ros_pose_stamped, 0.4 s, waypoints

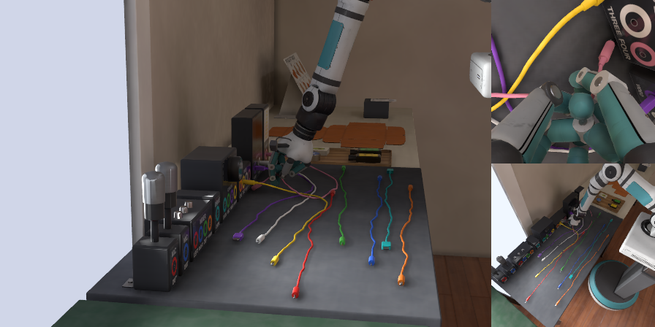R 653 -2 27, 42 -11 -90, 2 -99 13, 18, tips 0 19 118, 8 -4 147, 5 9 147, 17 -14 97, 23 8 75. Base. Camera 360 1984 519, 19 -96 -21, -98 -19 0
pose: {position: {x: 0.6527, y: -0.0017, z: 0.0274}, orientation: {x: 0.974, y: 0.024, z: 0.215, w: 0.062}}
gripper: {position: 0.0176}
thumb: {thumb_x: 0.0000, thumb_y: 0.0188, thumb_z: 0.1182}
index: {index_x: 0.0084, index_y: -0.0045, index_z: 0.1470}
middle: {middle_x: 0.0048, middle_y: 0.0086, middle_z: 0.1473}
ring: {ring_x: 0.0171, ring_y: -0.0136, ring_z: 0.0971}
little: {little_x: 0.0233, little_y: 0.0075, little_z: 0.0753}
base: {forward: 0.0000, left: 0.0000, turn_left: 0.000}

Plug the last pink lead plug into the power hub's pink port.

pose: {position: {x: 0.6591, y: -0.0027, z: 0.0226}, orientation: {x: 0.971, y: 0.046, z: 0.224, w: 0.063}}
gripper: {position: 0.0219}
thumb: {thumb_x: 0.0000, thumb_y: 0.0279, thumb_z: 0.0999}
index: {index_x: 0.0074, index_y: -0.0027, index_z: 0.1464}
middle: {middle_x: 0.0044, middle_y: 0.0061, middle_z: 0.1465}
ring: {ring_x: 0.0121, ring_y: -0.0172, ring_z: 0.0936}
little: {little_x: 0.0194, little_y: 0.0058, little_z: 0.0931}
